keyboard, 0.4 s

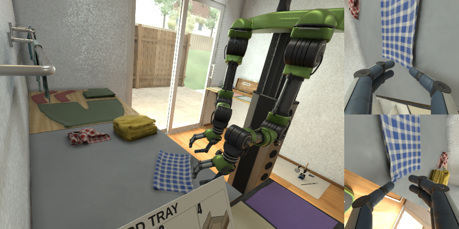R 178 493 826, -70 71 4, -71 -70 5, 30, tips 0 -24 145, 12 23 147, -12 23 147. L 173 495 593, -70 71 4, 71 70 -5, 30, tips 0 24 146, 12 -23 147, -12 -23 147. Base. Camera 1382, 4 36 93, 99 -12 0

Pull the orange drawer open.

R> d5 r29 w5 l1 L> d4 r29 s6 l1 x1
